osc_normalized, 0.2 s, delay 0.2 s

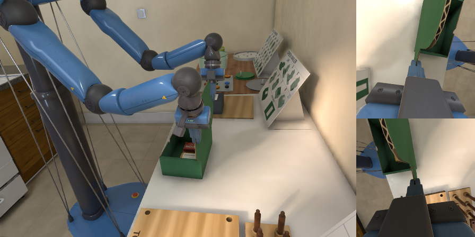R 628 -246 1005, -3 31 -95, 100 0 -3, 2. L 630 58 1007, -3 -30 -95, -100 0 3, 2. Base. Camera 790 -878 1426, -28 84 -47, 96 26 -11

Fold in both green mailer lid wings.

[-0.050, 0.004, 0.000, -0.001, -0.016, -0.255, 1.00, -0.055, -0.011, 0.000, 0.004, -0.017, 0.268, 1.00, 0.000, 0.000, 0.000]
